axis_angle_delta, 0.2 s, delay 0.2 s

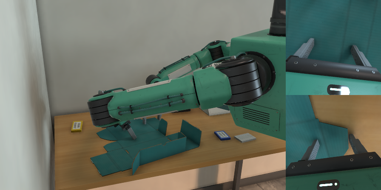R 643 -76 15, 2 5 -100, -33 -94 -5, 80. L 638 104 18, -16 -43 -89, -94 34 0, 99. Base. Camera -216 959 649, 62 -70 -34, -75 -66 0

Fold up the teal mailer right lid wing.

right position: 0.5 1.0 1.6; rotation: 0.95 -0.33 -0.02 6.7
left position: -0.2 0.1 -1.6; rotation: 1.00 0.00 0.05 0.6; gripper: 10.0
base: 0.0 0.0 -0.1
